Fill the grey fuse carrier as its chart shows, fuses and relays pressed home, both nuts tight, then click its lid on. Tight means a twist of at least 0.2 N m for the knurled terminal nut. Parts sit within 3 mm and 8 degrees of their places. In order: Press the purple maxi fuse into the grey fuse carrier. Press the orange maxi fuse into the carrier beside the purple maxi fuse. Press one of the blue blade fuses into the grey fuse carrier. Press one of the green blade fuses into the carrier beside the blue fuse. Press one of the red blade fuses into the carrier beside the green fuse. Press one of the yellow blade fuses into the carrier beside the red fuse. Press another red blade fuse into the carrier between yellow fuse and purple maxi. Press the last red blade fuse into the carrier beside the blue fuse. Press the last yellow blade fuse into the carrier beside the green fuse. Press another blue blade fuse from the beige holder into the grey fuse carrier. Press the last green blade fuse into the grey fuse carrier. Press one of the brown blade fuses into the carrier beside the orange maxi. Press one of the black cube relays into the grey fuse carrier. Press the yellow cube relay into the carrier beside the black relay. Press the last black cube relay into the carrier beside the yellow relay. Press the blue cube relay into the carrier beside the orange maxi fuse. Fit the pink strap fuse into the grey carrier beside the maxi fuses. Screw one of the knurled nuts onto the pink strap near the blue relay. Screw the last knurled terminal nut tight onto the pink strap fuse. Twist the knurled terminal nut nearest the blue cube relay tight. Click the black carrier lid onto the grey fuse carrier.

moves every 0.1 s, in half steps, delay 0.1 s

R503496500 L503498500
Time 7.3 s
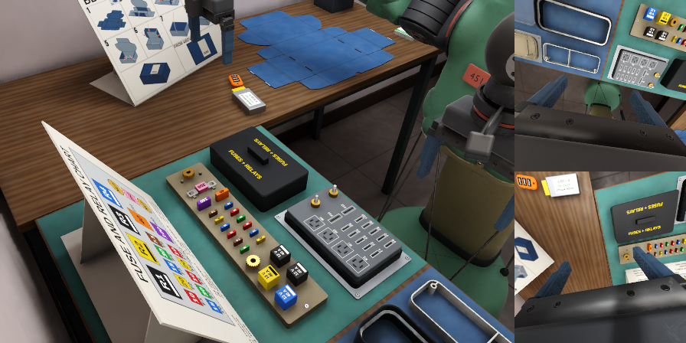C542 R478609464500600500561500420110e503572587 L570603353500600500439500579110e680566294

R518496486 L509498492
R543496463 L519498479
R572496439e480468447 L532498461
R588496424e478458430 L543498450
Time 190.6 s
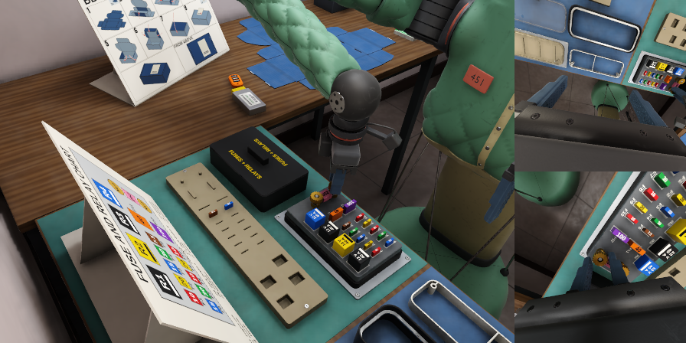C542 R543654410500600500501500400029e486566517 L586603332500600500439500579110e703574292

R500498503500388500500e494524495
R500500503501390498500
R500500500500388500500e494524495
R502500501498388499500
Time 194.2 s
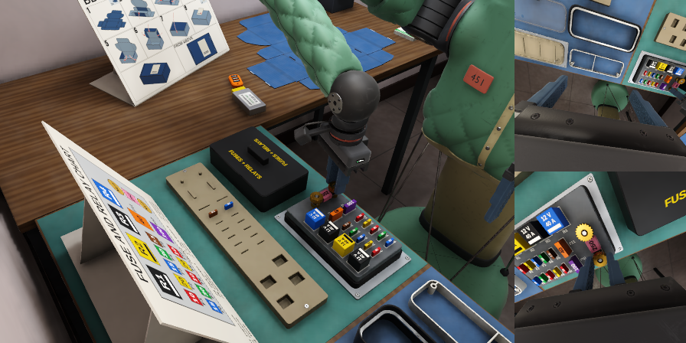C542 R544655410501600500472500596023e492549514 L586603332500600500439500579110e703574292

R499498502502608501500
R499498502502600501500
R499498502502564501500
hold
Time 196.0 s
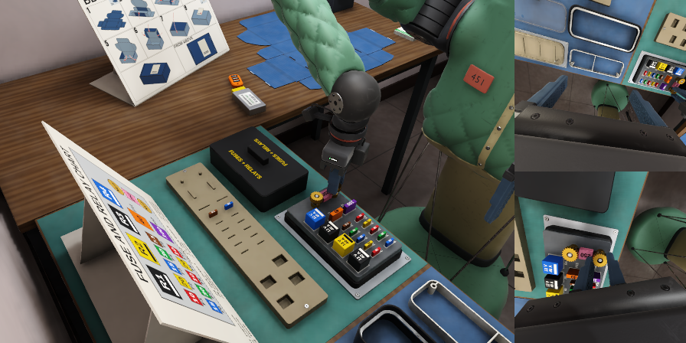C542 R544655410500600500544500590024e496542512 L586603332500600500439500579110e703574292

R500496503500394500500
R500496503500390500500e482536501
R500498503500388500500
R500498503500388500500e484536501
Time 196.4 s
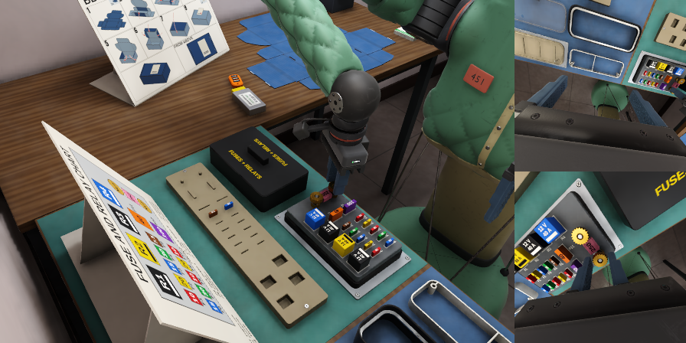C542 R543655410500600500468500595029e492549514 L586603332500600500439500579110e703574292

R500498503500388500500
R500496503498388499500e488530503
R500496503498388499500
R502498504500388500500
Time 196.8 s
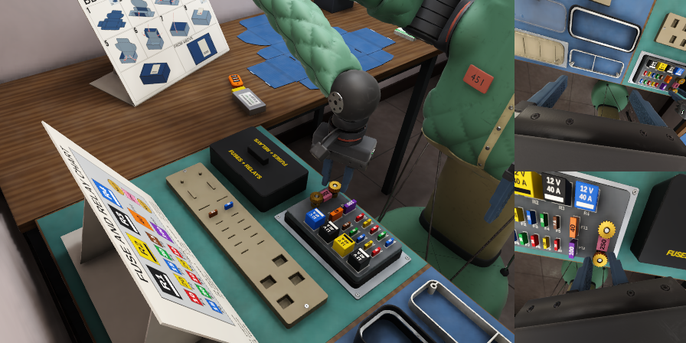C542 R543654410500600500408500539029e490555515 L586603332500600500439500579110e703574292

R500498503500388500500e488532496
R499498502500390500500
R502498501500386500500e490528497
R500498503500388500500
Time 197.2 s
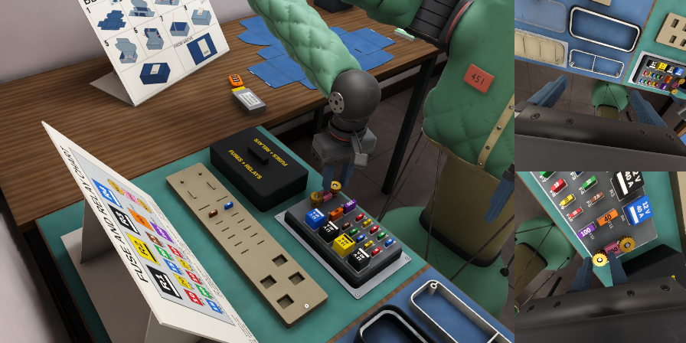C542 R543654410500600500409500459029e487560516 L586603332500600500439500579110e703574292

R500496503500388500500e491526498
R500498503500388500500
R502498501501386498500e491522498
R502500501501386498500
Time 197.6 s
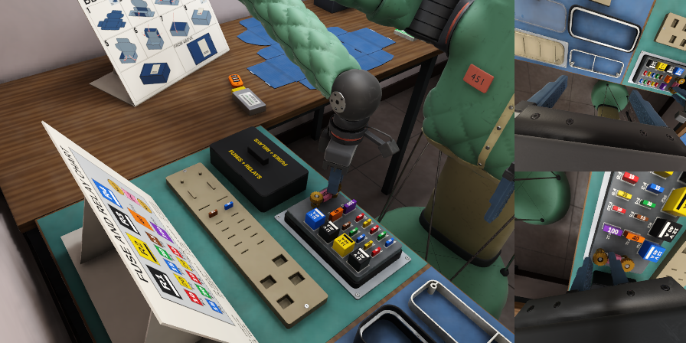C542 R543655410499600500470500405029e486565517 L586603332500600500439500579110e703574292

R500498500498386499500e493524500
R499498502498390499500
R500498503500390500500e492524497
R500500503500390500500
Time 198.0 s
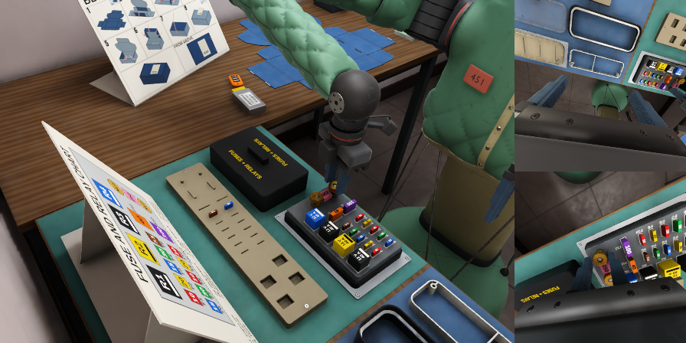C542 R543655410500600500551500414029e485570518 L586603332500600500439500579110e703574292

R502500501500386500500e494522495
R500500503500390500500
R500498503500394500500e495518496
R500498503500402500500
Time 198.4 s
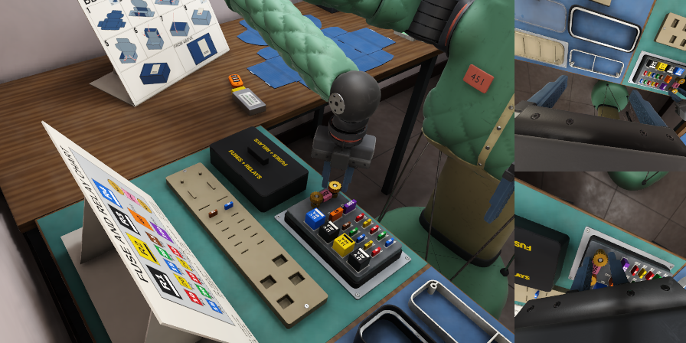C542 R543655410500600500598500479029e483574518 L586603332500600500439500579110e703574292

R502498501500434500500
hold
hold
hold
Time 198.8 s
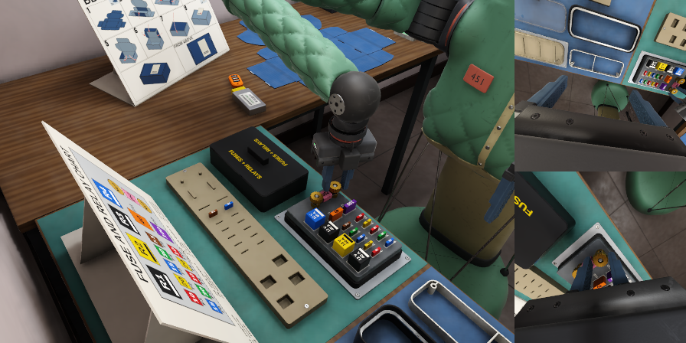C542 R543655410500600500598500517029e483576518 L586603332500600500439500579110e703574292

R500498503500532500489e501496496
R500498503500566500500
R500496503499588502500e503492492
R499496502499604502500
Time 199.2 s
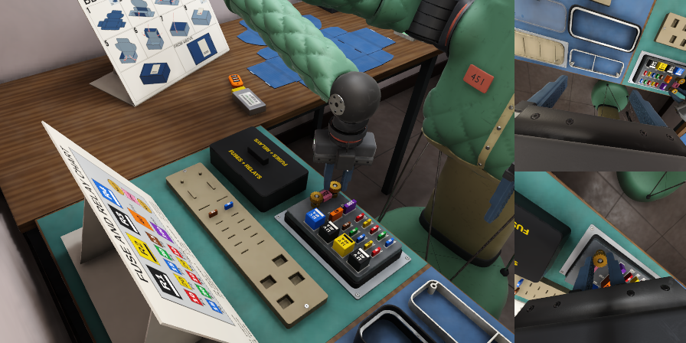C542 R544655410500600500599500486023e483575517 L586603332500600500439500579110e703574292

R499496502500612500500e504486495
R499496502500612500492
R500496503499610502500e505486494
R500496503499612502500
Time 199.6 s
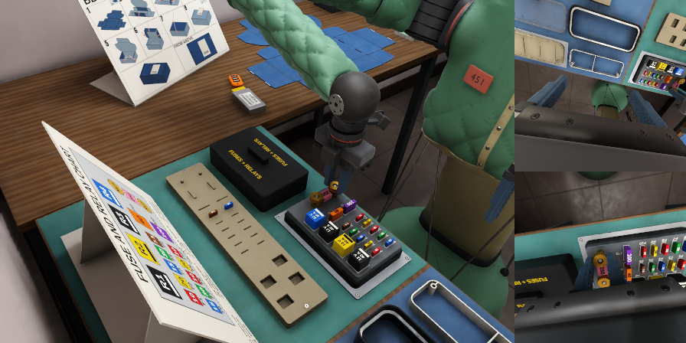C542 R544655410500600500557500418023e484571517 L586603332500600500439500579110e703574292

R500496503500612500500e504484495
R500496503500614500500
R500496503500612500500e506486489
R500496503502612501500
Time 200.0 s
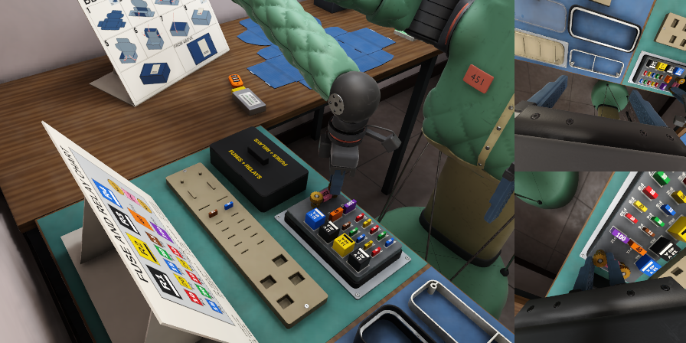C542 R543655410500600500477500403023e485567517 L586603332500600500439500579110e703574292

R500496503502614501500e506482489
R500496503500612500500
R500496503500612500500e506482492
R500496503500614500500
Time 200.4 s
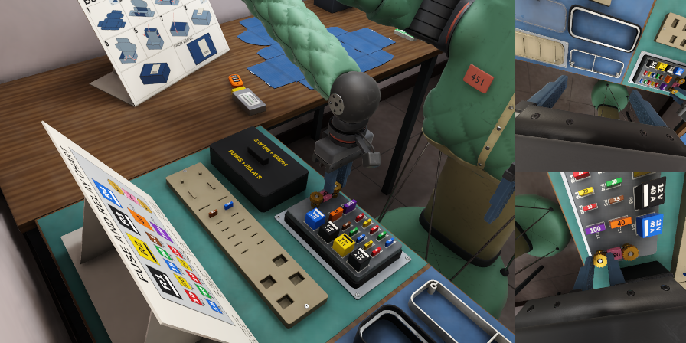C542 R544655410500600500412500452023e487563517 L586603332500600500439500579110e703574292

R500496503500612500500e508480489
R500496503500612500500
R500496503500612500500e510480487
R500496503500612500500
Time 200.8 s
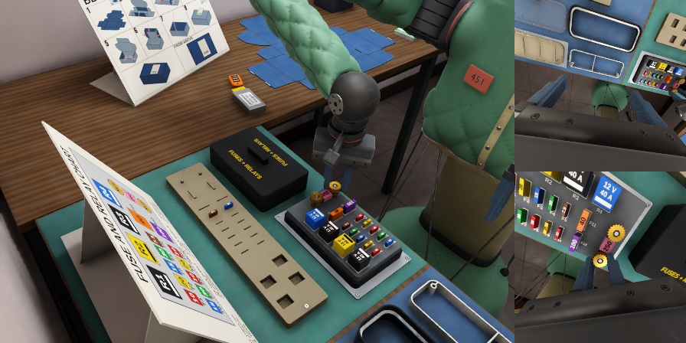C542 R544655410500600500406500533023e488558516 L586603332500600500439500579110e703574292

R500496503502612501500e508476489
R500496503502610501500
R500496503500612500500e514472485
R499496502502614501500
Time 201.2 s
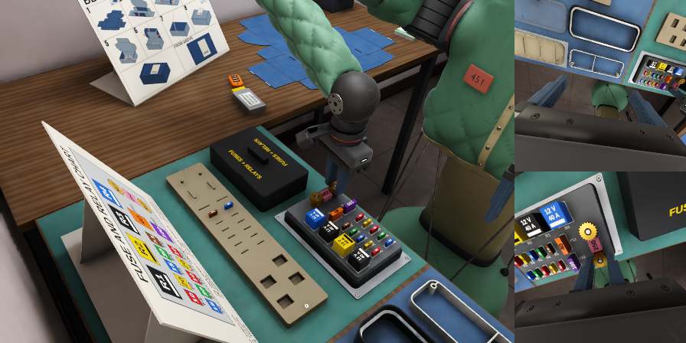C542 R544655410500600500461501592023e491553515 L586603332500600500439500579110e703574292

R499496502502612501500
R499496502500606500500e514474485
R499496502500598500500
R499496502502564501500
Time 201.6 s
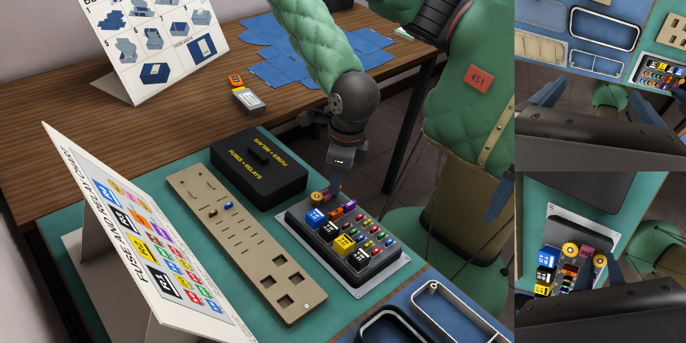C542 R544655410500600499540500592023e494545513 L586603332500600500439500579110e703574292

R499496502502524501500
hold
hold
R499496502500468500510
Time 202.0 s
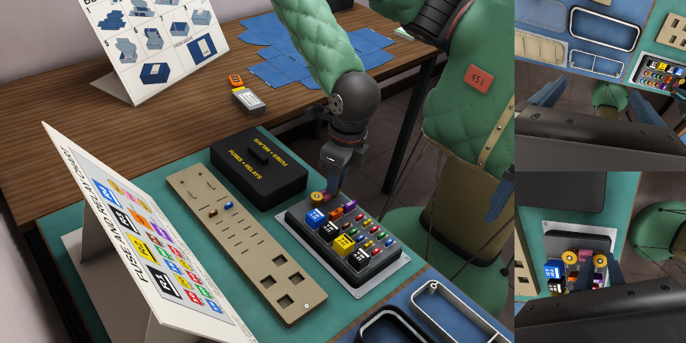C542 R544655410500600500557500582023e495543512 L586603332500600500439500579110e703574292

R499496502500434500506
R500494503500406500500e483534502
R500496503500394500500
R500496503500386500500e483534502
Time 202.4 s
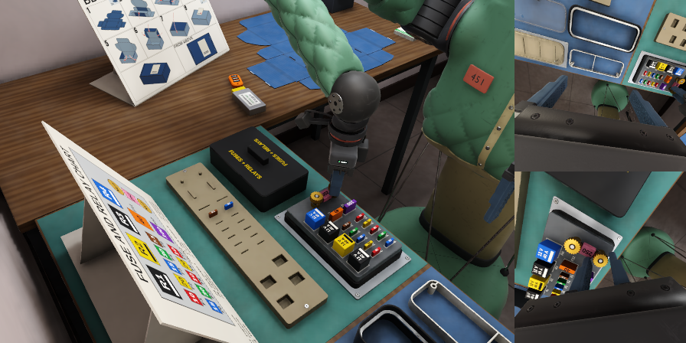C542 R543655410500600500508500600029e493547513 L586603332500600500439500579110e703574292

R500498503500388500500
R500496503500386500500
R502496504500386500500e484536501
R500498503500390500500
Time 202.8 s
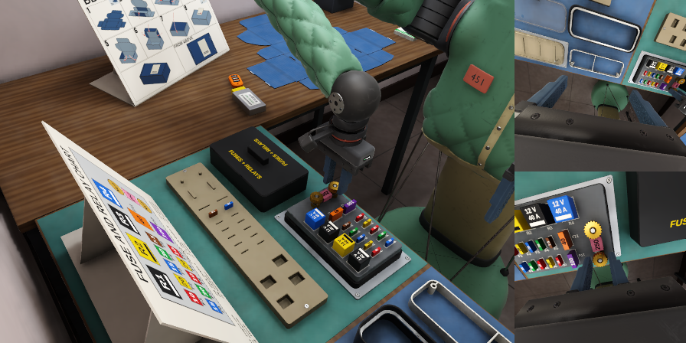C542 R543655410500600500432500573029e490554515 L586603332500600500439500579110e703574292

R502498501500388500500e487528500
R500498503501390498500
R500496503500386500500e489528502
R500498503498386499500
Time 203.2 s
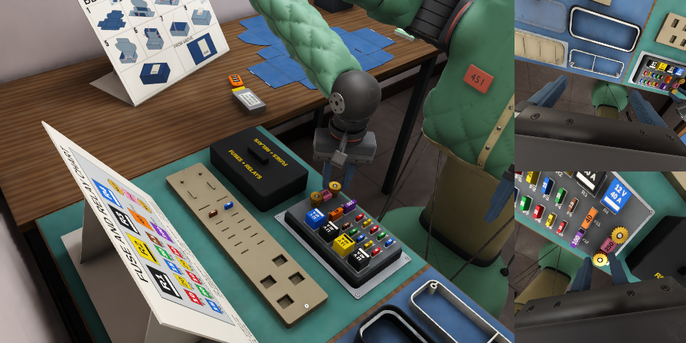C542 R544655410500600501400500498029e488559516 L586603332500600500439500579110e703574292

R500496503498388499500e491528498
R500498503500388500500
R502498501500388500500e492524494
R502500501500390500500
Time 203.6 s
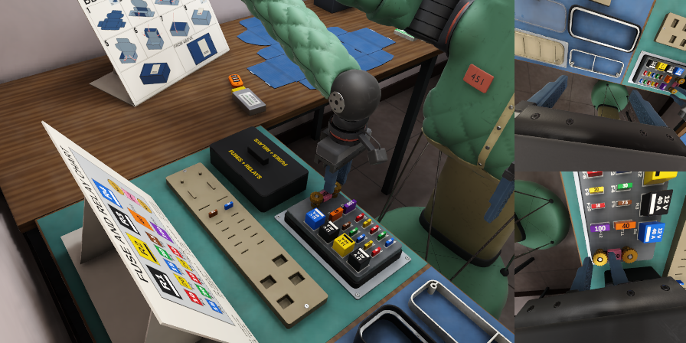C542 R543655410500600500435500424029e486564517 L586603332500600500439500579110e703574292

R499498502500388500500e492526497
R499498502500386500500
R500498503500388500500e494526495
R500500503500388500500e494520498
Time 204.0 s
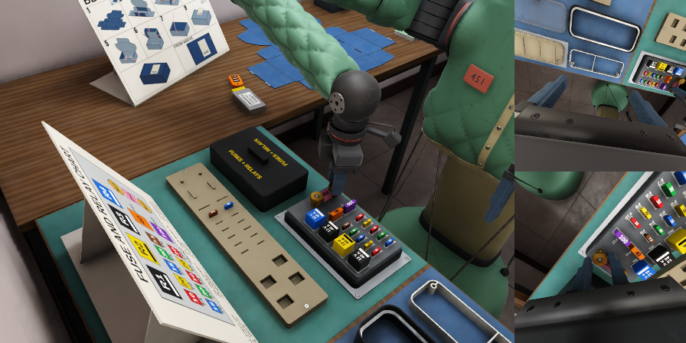C542 R543655410500600500512500401029e485568517 L586603332500600500439500579110e703574292

R502498501500388500500
R502498501500388500500e494524495
R500500503501388498500
R500498503500386500500e495522496
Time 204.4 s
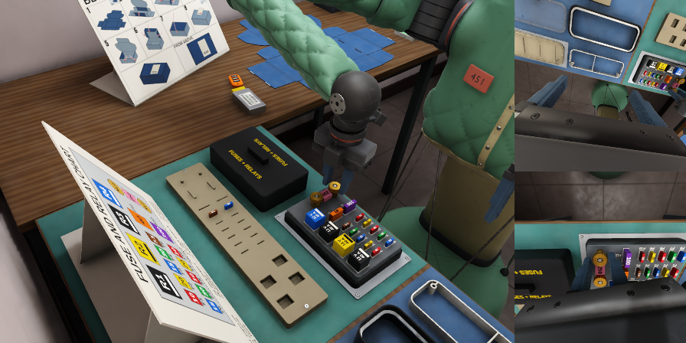C542 R543655410500600500582500442029e484572517 L586603332500600500439500579110e703574292

R500500503500392500500
R502498501500402500500e495518496
R502498501500434500500
R500498503500476500500
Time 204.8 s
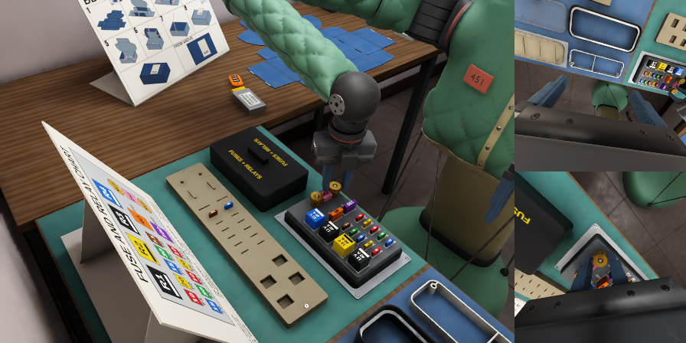C542 R543655410500600500599500514029e483576518 L586603332500600500439500579110e703574292

R500498503
hold
R500498503500504500487
R500498503500528500500
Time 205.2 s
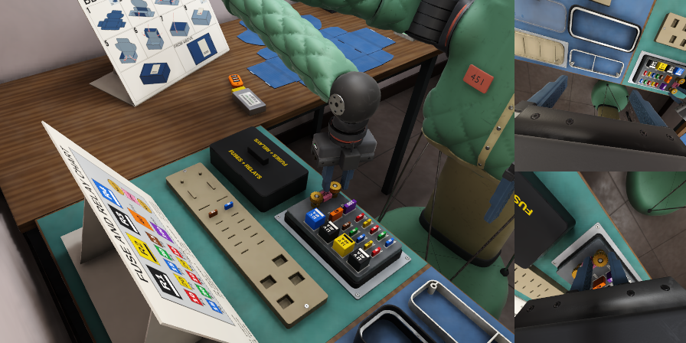C542 R543655410500600500598500518029e483576518 L586603332500600500439500579110e703574292

R500498503500558500500e501494496
R499498502499582502500
R499498502499600502500e502490494
R499496502500606500500
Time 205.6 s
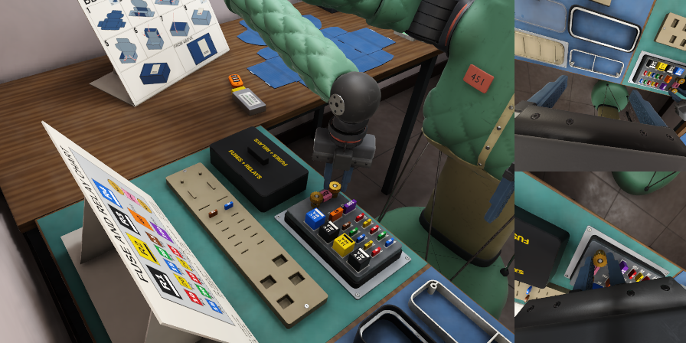C542 R544655410500600500596500472023e483574518 L586603332500600500439500579110e703574292

R499496502500610500490e504488491
R500496503499610502500
R500496503499608502500e505486494
R500496503500606500500
